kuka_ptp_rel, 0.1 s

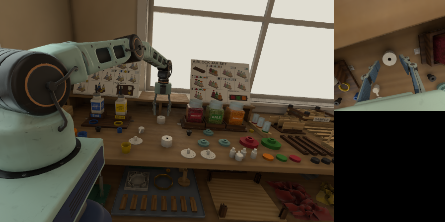R joints 17 75 -14 33 14 73 -25, 682 -252 930, -1 -1 -100, 0 -100 1, 69. Torso joints 444. Base. Camera -259 -239 1289, 94 -5 -35, -2 -100 8

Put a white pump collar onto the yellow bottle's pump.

PTP_REL {A1 0.03, A2 0.89, A3 0.11, A4 -0.16, A5 0.00, A6 -0.75, A7 0.04}
